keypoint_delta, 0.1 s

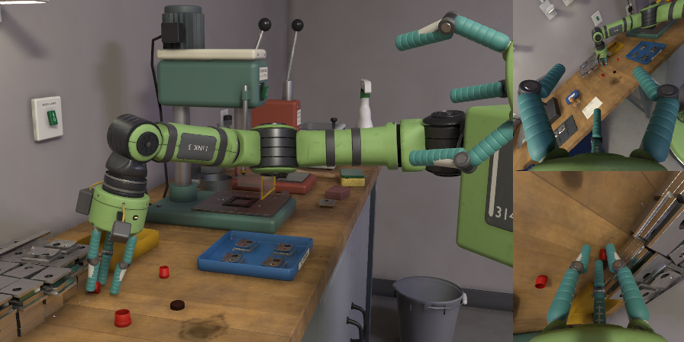R -236 351 837, -24 97 -6, -65 -21 -73, 28. L 150 44 525, -69 20 69, 71 0 71, 102. Camera 1251, 0 21 98, 100 0 0

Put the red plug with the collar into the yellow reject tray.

R500500500494498494505501506
